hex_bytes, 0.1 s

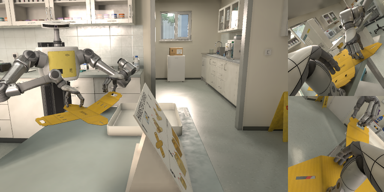R -480 398 1488, -1 100 -5, 99 1 11, 69, tips 12 8 134, 25 93 135, 7 93 135, -11 94 131. L -254 315 1527, -32 90 -29, 67 43 61, 45, tips 12 -13 134, 25 -74 136, 6 -74 135, -11 -75 131. Base. Camera 1236, 0 22 97, 100 2 0

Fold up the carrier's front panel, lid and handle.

80080080080080080054C8008008008008008008008008008008008007F97827B07CF80D8119DD800800800800813800800814800800814800800800800
